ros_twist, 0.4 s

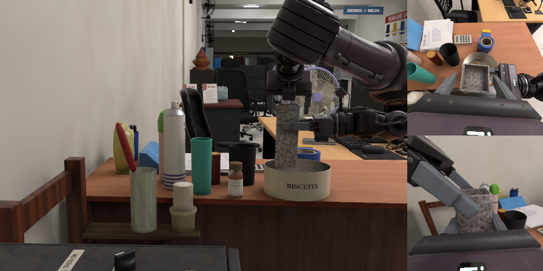R 371 395 221, 17 98 -3, 98 -17 0, 60. L 365 391 267, 66 -11 -74, -17 -98 0, 84. Camera -813 597 376, 99 2 -16, 2 -100 1

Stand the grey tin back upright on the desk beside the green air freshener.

right_twist: {linear: {x: 0.000, y: 0.000, z: 0.000}, angular: {x: 0.00, y: 0.00, z: 0.00}}
right_gripper: {position: 0.050}
left_twist: {linear: {x: 0.002, y: -0.001, z: -0.001}, angular: {x: -0.01, y: 0.01, z: 0.00}}
left_gripper: {position: 0.050}
